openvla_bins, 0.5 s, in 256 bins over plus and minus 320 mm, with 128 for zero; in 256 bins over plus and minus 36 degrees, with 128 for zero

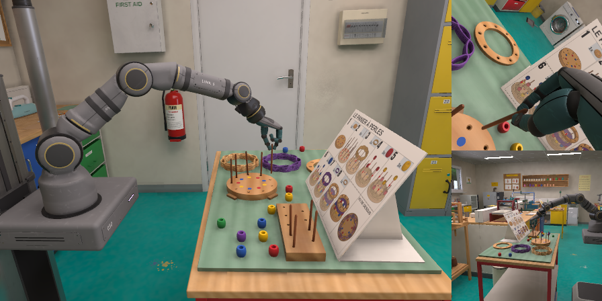R 155 -12 1020, 7 95 31, 99 -10 8, 0, tips 13 32 104, 13 48 105, 5 37 58. Base. Camera 495, -3 -94 -33

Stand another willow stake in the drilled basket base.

128 127 128 128 128 128 0 128 128 128 128 128 128 128 128 128 128 128 128
